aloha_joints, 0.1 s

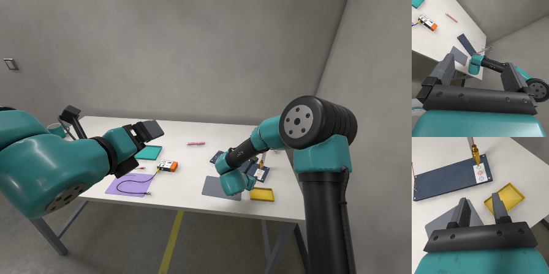R joints -4 40 111 69 -60 137, 621 -313 909, 58 -62 -53, -73 -69 0, 45. L joints -25 -9 124 127 -3 77, 424 70 1286, 83 -47 -31, -18 -74 64, 94. Camera 58 -15 1522, 83 -15 -54, -17 -98 0
[-0.437, -0.162, 2.169, 2.217, -0.056, 1.348, 1.00, -0.077, 0.700, 1.932, 1.202, -1.039, 2.394, 0.48]

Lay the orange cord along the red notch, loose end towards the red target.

done
